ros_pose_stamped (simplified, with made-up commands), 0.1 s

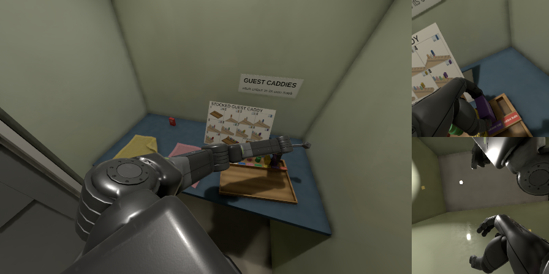R 243 -262 442, 83 -10 55, -52 23 82, 50, tips 15 14 124, 24 79 125, 6 80 125, -10 40 66, -22 39 59. L 673 165 81, 13 -18 -97, -77 -63 1, 40, tips 15 -14 125, 23 -69 126, 6 -69 125, -10 -43 56, -22 -41 51. Base. Head 48 43. Camera 46 61 689, 49 55 -68, 74 -67 0
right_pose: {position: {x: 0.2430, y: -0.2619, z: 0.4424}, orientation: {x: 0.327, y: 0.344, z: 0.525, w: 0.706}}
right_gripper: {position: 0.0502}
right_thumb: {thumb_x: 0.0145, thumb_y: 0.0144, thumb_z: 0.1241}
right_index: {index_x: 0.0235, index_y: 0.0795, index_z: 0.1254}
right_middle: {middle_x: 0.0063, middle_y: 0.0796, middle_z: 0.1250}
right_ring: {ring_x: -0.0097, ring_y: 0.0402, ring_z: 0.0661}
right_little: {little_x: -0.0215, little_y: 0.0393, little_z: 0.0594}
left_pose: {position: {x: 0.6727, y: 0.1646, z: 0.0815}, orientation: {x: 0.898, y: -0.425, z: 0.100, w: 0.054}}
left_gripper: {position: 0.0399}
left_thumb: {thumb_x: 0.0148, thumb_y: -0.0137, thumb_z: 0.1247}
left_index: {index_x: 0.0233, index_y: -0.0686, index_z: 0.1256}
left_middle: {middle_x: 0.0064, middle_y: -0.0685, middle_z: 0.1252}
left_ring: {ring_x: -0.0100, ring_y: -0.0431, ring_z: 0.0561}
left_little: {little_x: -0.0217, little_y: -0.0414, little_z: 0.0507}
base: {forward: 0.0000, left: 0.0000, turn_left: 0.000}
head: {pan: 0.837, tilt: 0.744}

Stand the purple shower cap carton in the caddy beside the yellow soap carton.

right_pose: {position: {x: 0.2427, y: -0.2619, z: 0.4424}, orientation: {x: 0.328, y: 0.344, z: 0.526, w: 0.706}}
right_thumb: {thumb_x: 0.0146, thumb_y: 0.0141, thumb_z: 0.1241}
right_index: {index_x: 0.0233, index_y: 0.0793, index_z: 0.1247}
right_ring: {ring_x: -0.0097, ring_y: 0.0402, ring_z: 0.0662}
right_little: {little_x: -0.0214, little_y: 0.0393, little_z: 0.0595}
left_pose: {position: {x: 0.6728, y: 0.1643, z: 0.0774}, orientation: {x: 0.898, y: -0.425, z: 0.100, w: 0.054}}
left_gripper: {position: 0.0253}
left_thumb: {thumb_x: 0.0148, thumb_y: -0.0246, thumb_z: 0.1238}
left_index: {index_x: 0.0232, index_y: -0.0641, index_z: 0.1247}
left_middle: {middle_x: 0.0066, middle_y: -0.0636, middle_z: 0.1243}
left_ring: {ring_x: -0.0102, ring_y: -0.0426, ring_z: 0.0557}
left_little: {little_x: -0.0213, little_y: -0.0415, little_z: 0.0506}
base: {forward: 0.0001, left: 0.0000, turn_left: 0.000}
